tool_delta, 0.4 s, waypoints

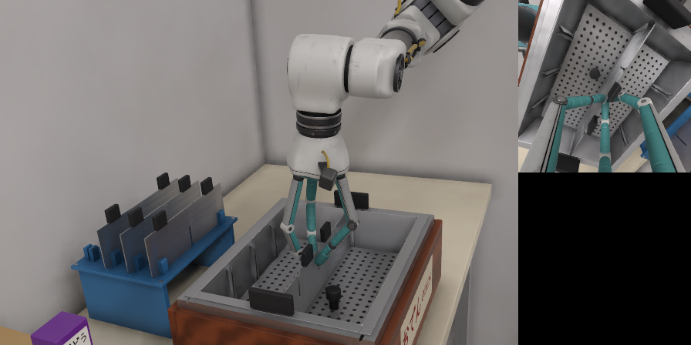R 44 439 768, -7 99 7, -89 -10 44, 0, tips 0 -5 198, 3 4 199, -4 3 199. Base. Camera 1325, -3 36 93, 100 9 0

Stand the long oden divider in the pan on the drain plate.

R500500498500501500500t500499500i501500500m499500500 B500500500
